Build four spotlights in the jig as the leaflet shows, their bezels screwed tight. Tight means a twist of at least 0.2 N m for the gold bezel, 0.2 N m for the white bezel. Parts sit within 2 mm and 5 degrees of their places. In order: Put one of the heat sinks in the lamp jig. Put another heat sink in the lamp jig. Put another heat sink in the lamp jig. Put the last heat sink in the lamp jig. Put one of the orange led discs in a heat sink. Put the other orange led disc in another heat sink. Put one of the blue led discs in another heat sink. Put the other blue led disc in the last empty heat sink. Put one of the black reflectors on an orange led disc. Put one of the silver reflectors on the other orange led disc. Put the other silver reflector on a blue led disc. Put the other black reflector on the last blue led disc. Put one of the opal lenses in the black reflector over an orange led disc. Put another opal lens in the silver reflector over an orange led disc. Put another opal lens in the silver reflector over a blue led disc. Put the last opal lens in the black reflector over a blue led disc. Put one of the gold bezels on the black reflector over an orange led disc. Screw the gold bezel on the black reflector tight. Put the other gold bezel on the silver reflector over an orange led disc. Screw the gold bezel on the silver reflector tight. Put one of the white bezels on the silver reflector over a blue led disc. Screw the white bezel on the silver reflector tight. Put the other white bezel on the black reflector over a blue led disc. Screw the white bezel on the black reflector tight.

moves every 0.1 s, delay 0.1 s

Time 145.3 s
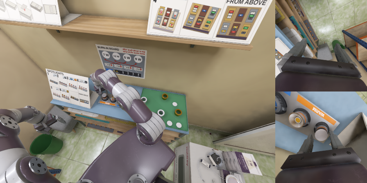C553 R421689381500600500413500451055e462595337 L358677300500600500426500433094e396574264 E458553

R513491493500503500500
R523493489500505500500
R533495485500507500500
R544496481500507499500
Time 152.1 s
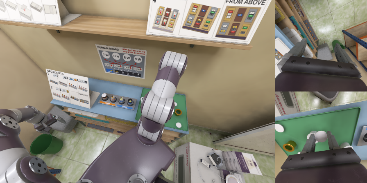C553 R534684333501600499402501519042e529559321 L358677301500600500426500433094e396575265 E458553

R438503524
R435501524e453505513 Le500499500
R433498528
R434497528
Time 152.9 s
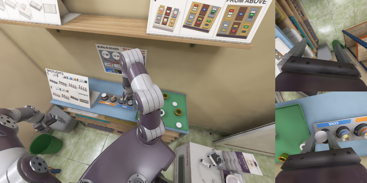C553 R481683357501600500402501519042e493562330 L358676300500600500426500433094e396573265 E458553

R439498527
R443498525
R451498521
R461500517
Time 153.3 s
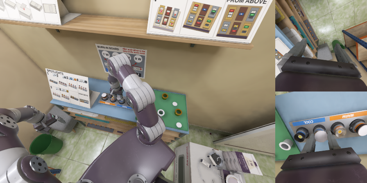C553 R454682370501600500402501519042e477572333 L358676300500600500426500433094e396573264 E458553

R472501512
R480503509
R489504505
R495504502
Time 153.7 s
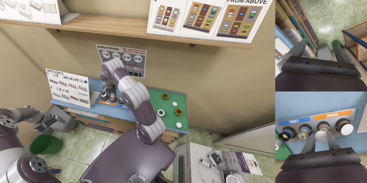C553 R443683375501600500402501519042e473578335 L358676300500600500426500433094e396573264 E458553

R498505500
R500506499
R501506499
hold
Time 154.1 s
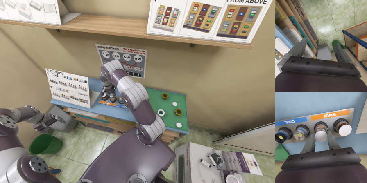C553 R442686375500600500402500519042e472580336 L358676300500600500426500433094e396573264 E458553

hold
hold
R500500499
hold
hold
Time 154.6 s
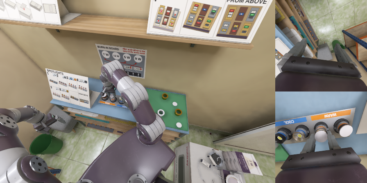C553 R442686375500600500402500519042e472580336 L358676300500600500426500433094e396573264 E458553

hold
hold
hold
R502498500
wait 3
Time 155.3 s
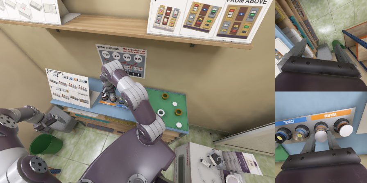C553 R442686375500600500402500519042e472580336 L358676300500600500426500433094e396573264 E458553

R501502498
R502505498
R502505498
R501504499
R500503499
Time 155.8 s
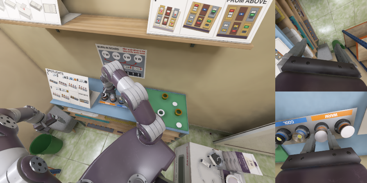C553 R442688375500600500402500519042e472581336 L358676300500600500426500433094e396573264 E458553

R500502500
R501501499
hold
R501499499
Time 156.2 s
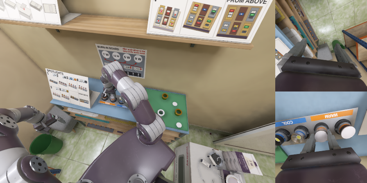C553 R442689375500600500402500519042e472582337 L358676300500600500426500433094e396573264 E458553

hold
R501499500500500500514
R501499499500500500513
hold
R500499499
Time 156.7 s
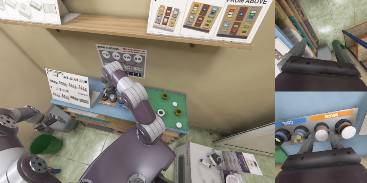C553 R442689375500600500402500519055e472582337 L358676300500600500426500433094e396573264 E458553

hold
R501494499
R502488499
R507487499
R514490499
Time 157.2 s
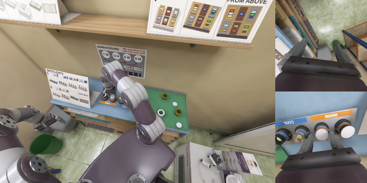C553 R443687375500600500402500519055e472580336 L358677300500600500426500433094e396573264 E458553

R525494497
R535495497
R547496496
R556497496500500500500
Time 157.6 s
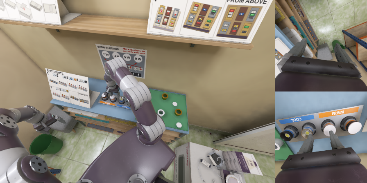C553 R452684374500600500402500519055e478575336 L358677300500600500426500433094e396573264 E458553

R563499495
R567500494
R568500494
R568500494
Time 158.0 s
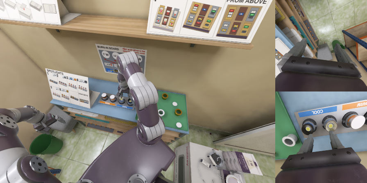C553 R477684372499600500402499518055e491568337 L358676300500600500426500433094e396573265 E458553

R568500494
R568500494
R568500494
R568500494500500499500
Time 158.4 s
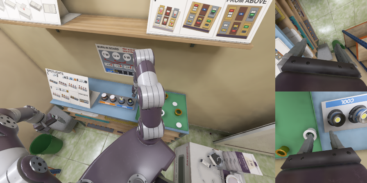C553 R505684370499600500402499518055e508565338 L358676300500600500426500433094e396573265 E458553

R568500494
R568500494
R568500494500500499500
R569500495
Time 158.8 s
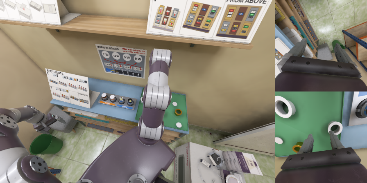C553 R533685367499600500402499518055e526565337 L358676300500600500426500433094e395573265 E458553

R569500494
R568500494
R564500495
R560501495
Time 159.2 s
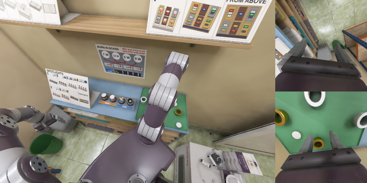C553 R564685365499600500402499518055e547569333 L358676301500600500426500433094e395574265 E458553

R551501495500500499500
R542502496
R530504497
R521506498
